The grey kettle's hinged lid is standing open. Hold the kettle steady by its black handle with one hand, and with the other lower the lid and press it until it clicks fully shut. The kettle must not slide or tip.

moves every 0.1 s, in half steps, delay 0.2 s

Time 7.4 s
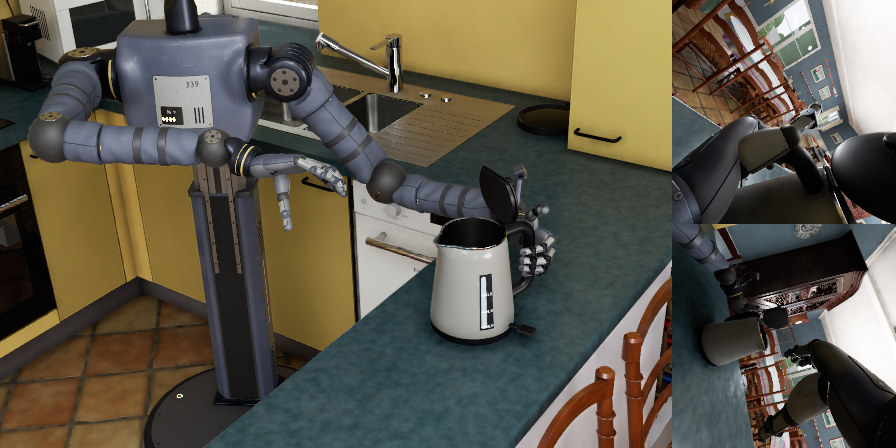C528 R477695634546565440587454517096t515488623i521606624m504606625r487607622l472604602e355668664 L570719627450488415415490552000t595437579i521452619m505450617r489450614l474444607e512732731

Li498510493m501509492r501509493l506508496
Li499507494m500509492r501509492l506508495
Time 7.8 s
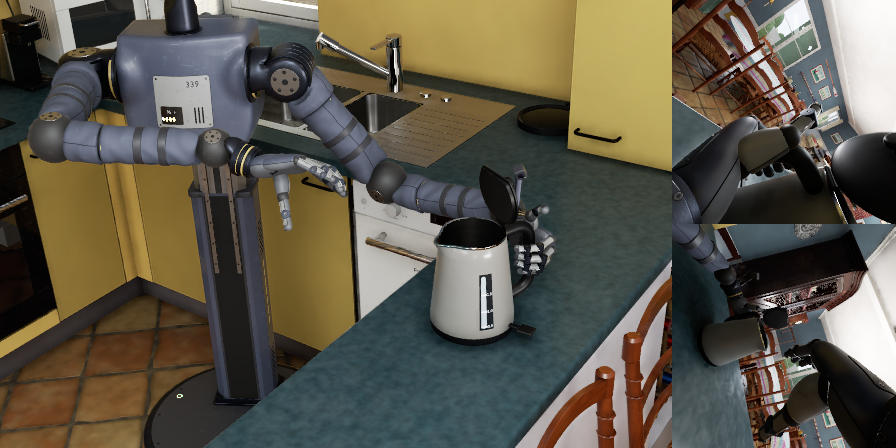C528 R477695634546565440587454517096t515488623i521606624m504606625r487607622l472604602e355668664 L570719627450488415415490552000t595437579i520464611m505462607r490462605l474453604e512732731

Ri501508497m500509499 Li500502496m500507491r501507491l507507494
Ri502505498m500513497 Li500502496m500506490r501506491l507507494
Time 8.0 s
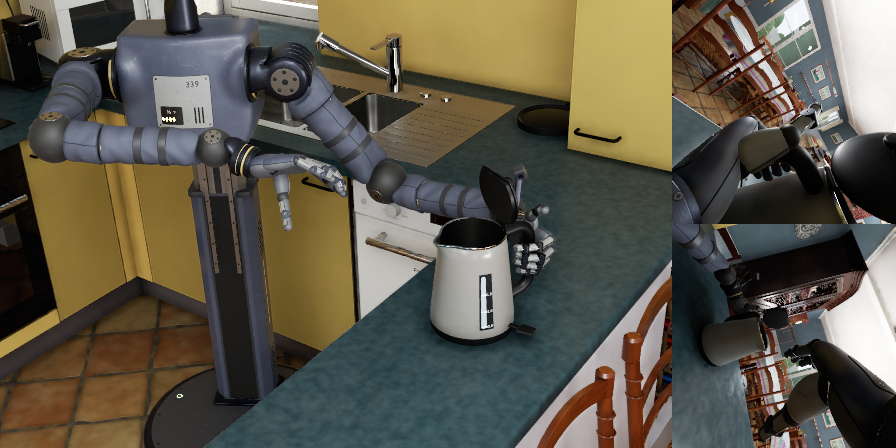C528 R477695634546565440587454517096t515488623i521606624m504606625r487607622l472604602e355668664 L570719627450488415415490552000t595437579i519466608m505467601r490467599l474457602e512732731

Ri502505498m501513496 Li500502496m500505491r501506491l508506494
Ri502505498m501513495 Li500502496m500502493r501505491l509505493
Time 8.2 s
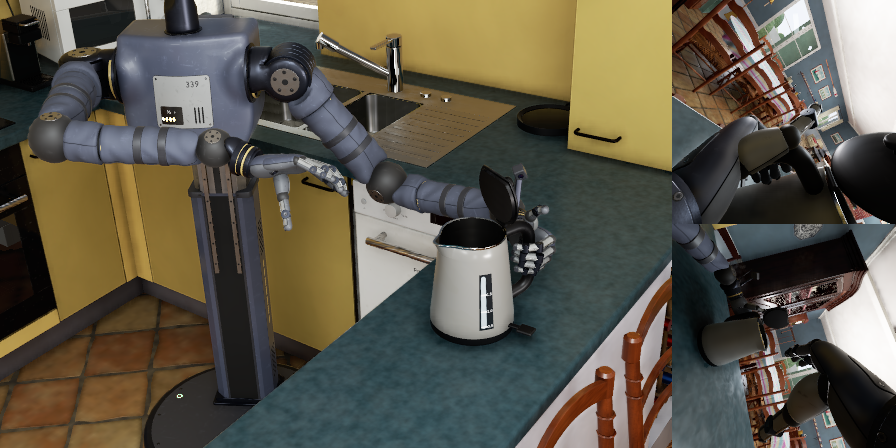C528 R477695634546565440587454517096t515488623i522610623m504614624r487607622l472604602e355668664 L570719627450488415415490552000t595437579i519467605m505471595r491472593l476466596e512732731

Rm500513494 L498498501i500501496m500501495r501504492l510504492
Ri501505497m500513493 Li500501496m500500496r500502494l510504492
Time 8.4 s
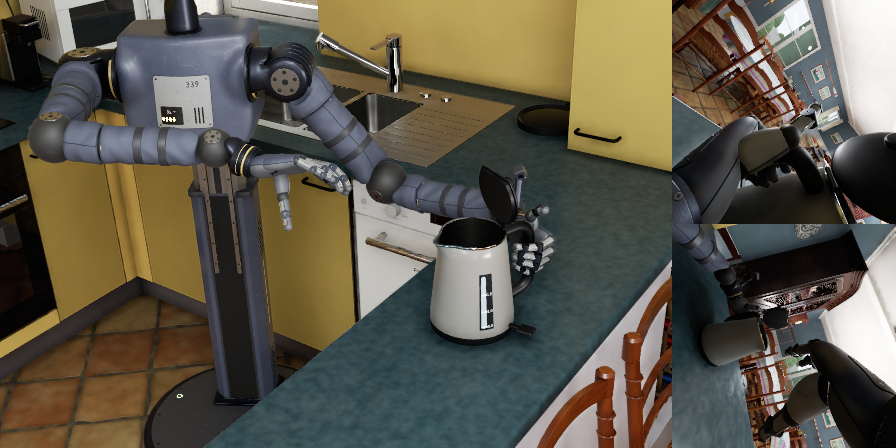C528 R478695634546565440587454517096t515488623i523612622m505622621r487607622l472604602e355668664 L570719627450488415415490552000t595437579i519469603m505473589r492475588l480469593e512732731

Ri501505497m500512493 Li500501496m500499496r500500495l508503493
Ri500505497m500510493 Li500501496m500499496l507501494
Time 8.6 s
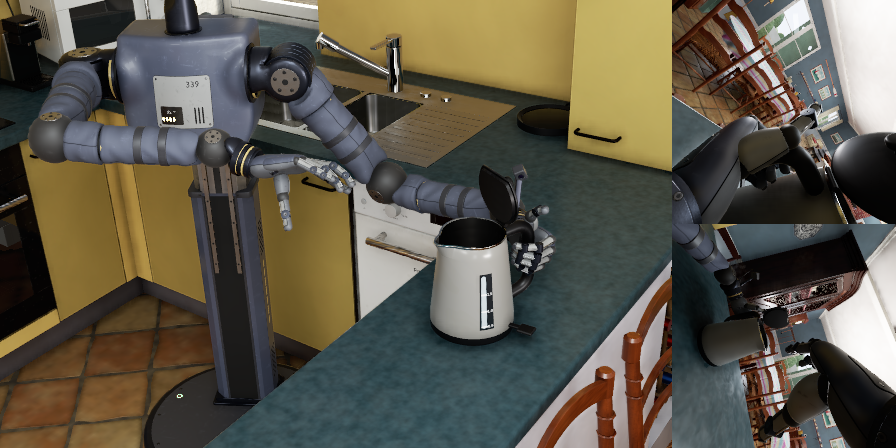C528 R478695634546565440587454517096t515488623i524614621m504631617r487607622l472604602e355668664 L570719627450487415415490552000t595437579i519469600m505474586r492477582l483472589e512732731

Rm500508495 Li499501496m500499496r499499497
Ri500505497m500506497 Li499501496m500499496r499499497l506501495
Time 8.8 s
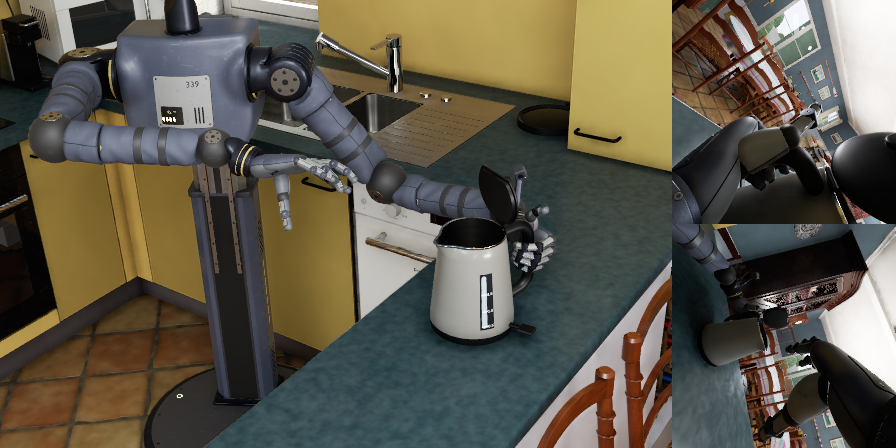C528 R478695634546565440587454517096t515488623i524615620m505638612r487607622l472604602e355668664 L570719627450487415415490552000t595437579i519470597m505473584r493477579l485474587e512732731

Ri501505497m500504498 Li500500496m500499496r499499497l506501495
Ri501505497m500504497 Li500500496m500499496r499498497l506501495
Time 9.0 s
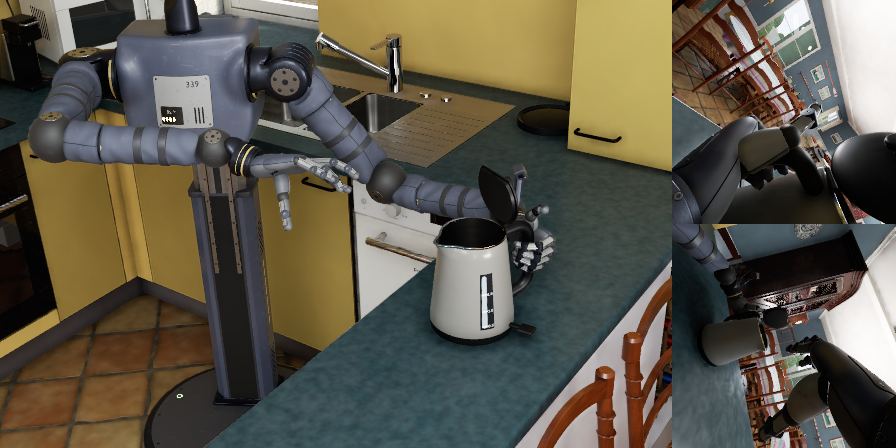C528 R478695634546565440587454517096t515488623i524615620m504643610r487607622l472604602e355668664 L570719627450487415415490552000t595437579i518471595m505472581r493476576l485474586e512732731

Ri501505497m500504497 Li500500497m500498497r499498497l506501495
Ri500505497m500504497 Li500500496m500498497r499498497l505501495
Ri500505497m500503498 Li500500496m500498497r499498497l505500495
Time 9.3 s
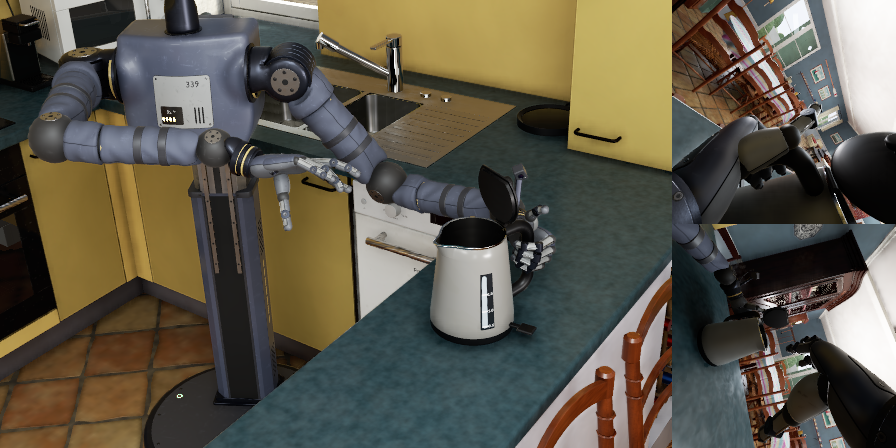C528 R478695634546565440587454517096t515488623i524616620m504646608r487607622l472604602e355668664 L570719627450487415415490552000t595437579i519471591m505471578r493474573l487475584e512732731

Ri500505497m500503498 Lm500498497r499498497
Ri501505497m500503497 Li500500497m500498497r499498497l504500496
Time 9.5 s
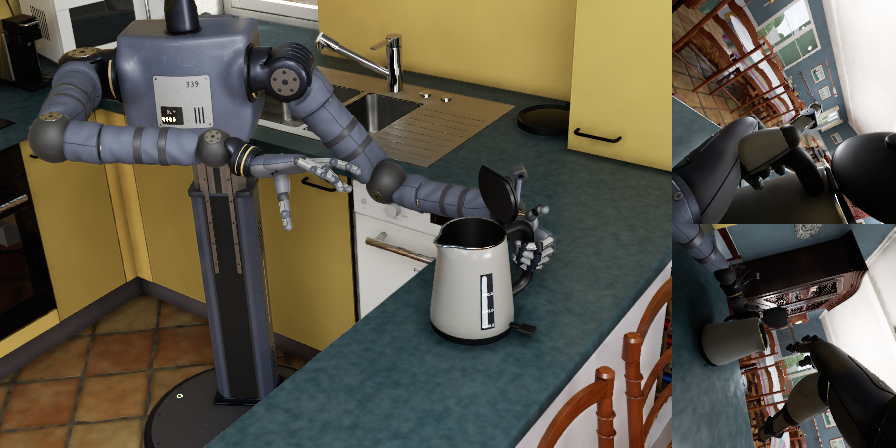C528 R478695634546565440587454517096t515488623i524618619m504650605r487607622l472604602e355668664 L570719627450487415415490552000t595437579i519471587m505469574r492472569l488476581e512732731

Ri501505497m500503497 Li500499497m500498497r499498497l504500496
Ri501505497 Li500499497m501498497r499498497
Ri500505497 Li500499496m501498496r499498497l504500497
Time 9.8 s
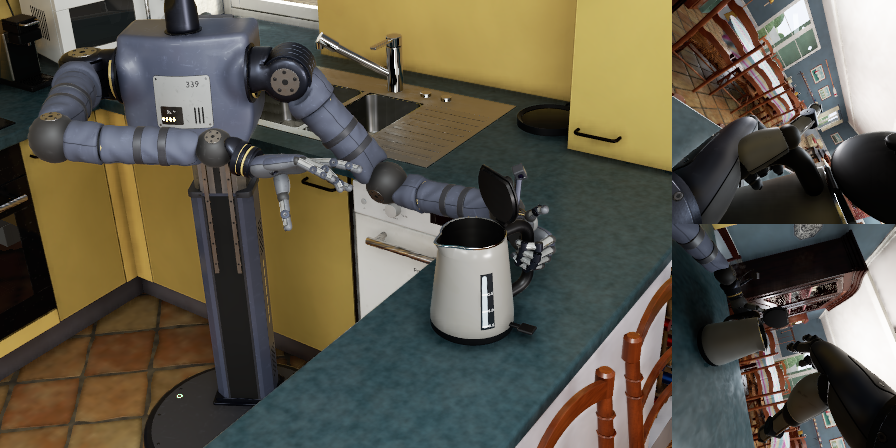C528 R477695634546565440587454517096t515488623i525619618m504652603r487607622l472604602e355668664 L570719627450488415415490552000t595437579i519470585m505468573r492471567l489477579e512732731

Ri500505497 Lr499498497
Ri500505497 Li500499497m501499496r499498497
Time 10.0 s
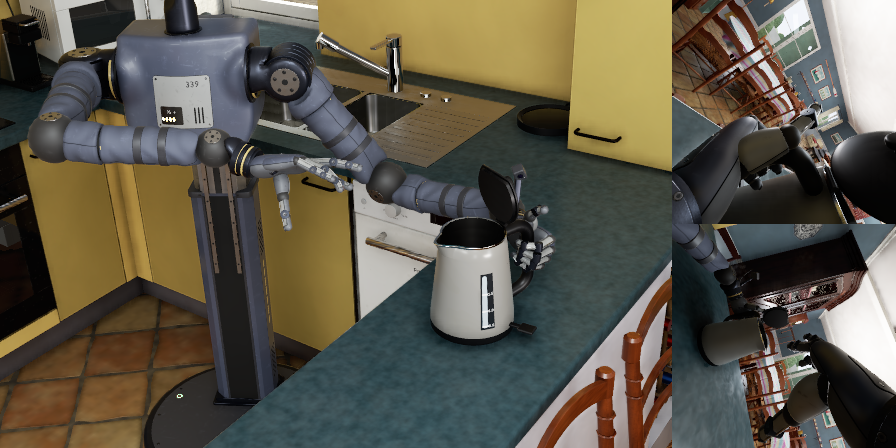C528 R477695634546565440587454517096t515488623i525622617m504653602r487607622l472604602e355668664 L570719627450488414415491552000t595437579i519470583m506467572r492470567l489477579e512732731

Ri500505496 Li500499496r499498497
Ri500505496
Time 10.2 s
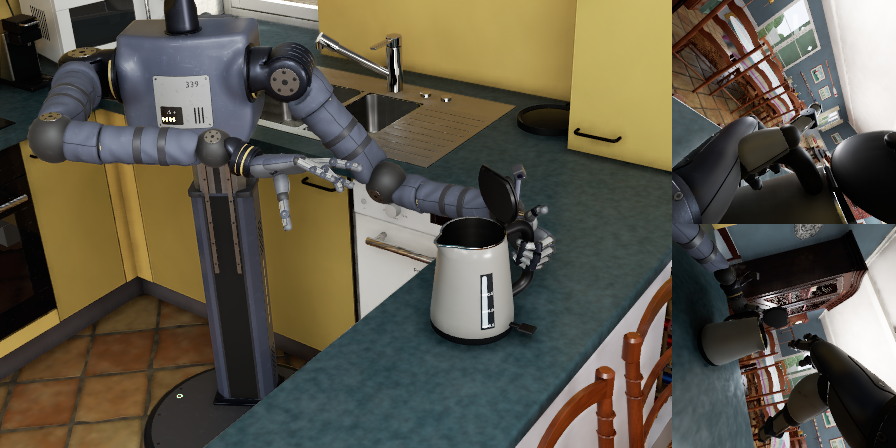C528 R477695634546565440587454517096t515488623i525625614m504653602r487607622l472604602e355668664 L570719627450488414415491551000t595437579i519469579m506467571r492469566l490477578e512732731

L501490502498500504500
Ri501505496 L500480500497500507500
R498500501 L494462499497500507500
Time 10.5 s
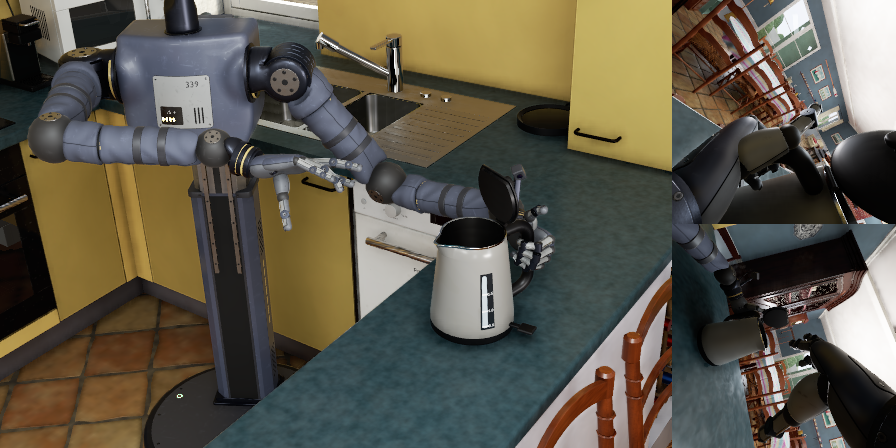C528 R477695634546565440587454517096t515488623i525626614m504653602r487607622l472604602e355668664 L570719627450487414415490551000t595437579i519468578m506467571r491469566l490477578e512732731

Ri501505496 L485446498498498504500i501499497l501501498
R495498503 L458448489498492504500
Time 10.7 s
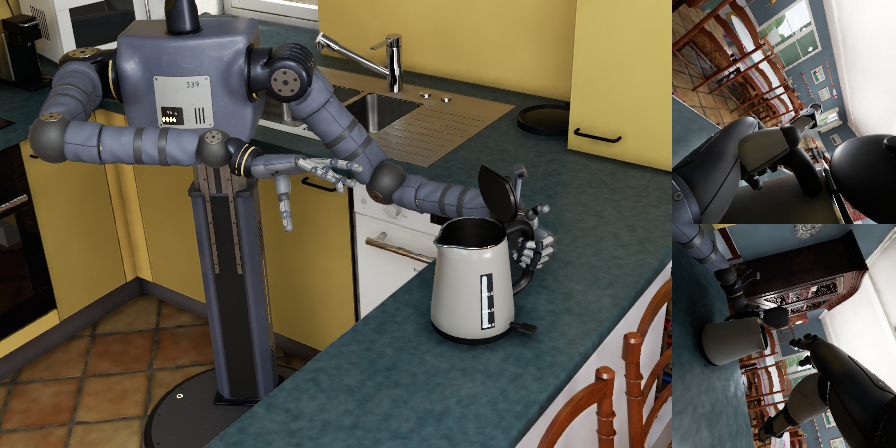C528 R478696634546565440587455517096t515488623i525627613m504653602r487607622l472604602e355668664 L570717626450486414415489551000t595437579i519468578m506467573r491469567l490477578e512732732

Ri500505496 L425452479499486506500
Ri500505496 L415468478499484506500l502501497e496500554
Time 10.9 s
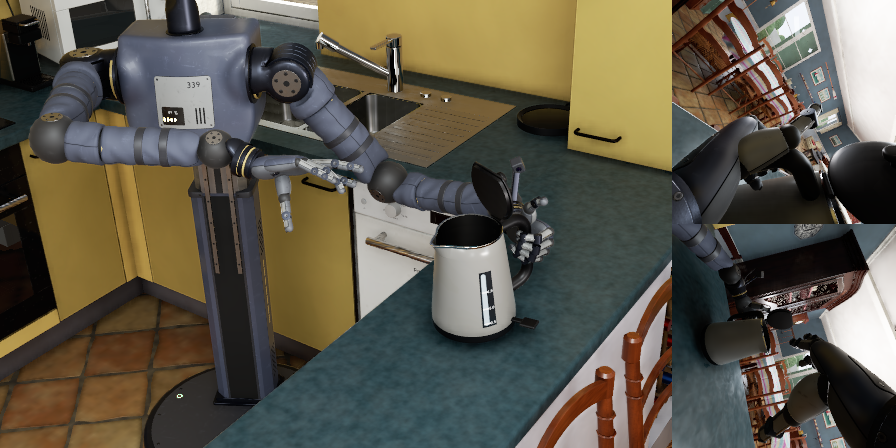C528 R478696634546565440587455517096t515488623i525629612m504653602r487607622l472604602e355668664 L567712625452486413413490549000t595437579i519468578m505467573r491469567l489477579e512732734

L426478480499486506500e507492548
Ri501504496 L433486483499488506500e482512516
